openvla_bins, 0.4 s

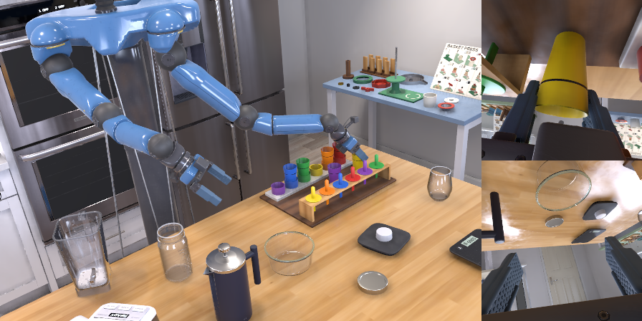R -59 88 1556, 80 58 14, 27 -56 79, 94. L 484 -21 2096, 66 55 52, -36 -38 85, 51. Base. Camera 1049, -11 -89 -44

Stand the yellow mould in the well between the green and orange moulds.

128 128 128 128 128 128 255 120 95 112 128 128 128 112 128 128 128
